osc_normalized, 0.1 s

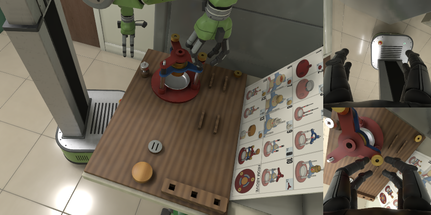R 472 -293 1034, -1 0 -100, 98 18 -1, 33, tips 19 -24 146, 18 25 147, -18 20 145, -18 -19 145. L 208 161 696, 0 0 -100, 0 -100 0, 126, tips 18 74 147, 18 -74 147, -18 -74 147, -18 74 147. Base. Camera 303 -825 1526, 6 58 -81, 100 -2 6

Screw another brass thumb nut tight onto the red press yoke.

[0.022, 0.013, 0.000, 0.005, -0.003, 0.360, 0.49, 0.000, 0.000, 0.000, 0.000, 0.000, 0.000, 0.000, 0.007, 0.001, 0.000, 0.000, 0.000, 0.000, 0.000, 0.000, 0.000, 0.000, 0.000, -1.00, 0.000, 0.000, 0.000, 0.000, 0.000, 0.000, 0.000, 0.000, 0.000, 0.000, 0.000, 0.000, 0.000, 0.000, 0.000]
